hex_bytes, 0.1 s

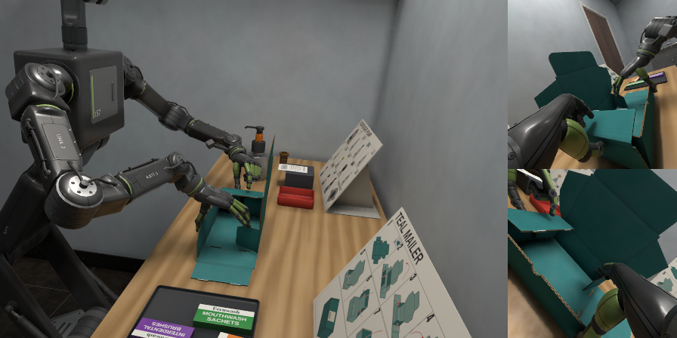R -43 530 1037, 17 98 3, 97 -17 19, 96, tips 15 -19 119, 21 111 121, 4 113 122, -14 116 118, -28 105 102. L 9 501 1260, 7 77 -63, -49 58 65, 30, tips 15 -15 124, 15 -78 125, 6 -44 74, -10 -40 66, -21 -39 60. Base. Camera 1394, 3 32 95, 100 -8 0

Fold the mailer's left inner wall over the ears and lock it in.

8008008008008008000008038198008007F680D8007F07FF80080080080080080082C7CF8077A27F685FB2E800800800800800800800800800800800800800800800800800800
